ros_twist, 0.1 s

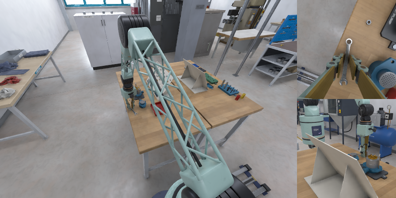R 879 76 24, 0 0 -100, 28 -96 0, 23. Camera 59 182 858, 70 -25 -66, -34 -94 0

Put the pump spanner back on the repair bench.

twist: {linear: {x: 0.000, y: -0.001, z: 0.018}, angular: {x: 0.00, y: 0.00, z: 0.00}}
gripper: {position: 0.023}
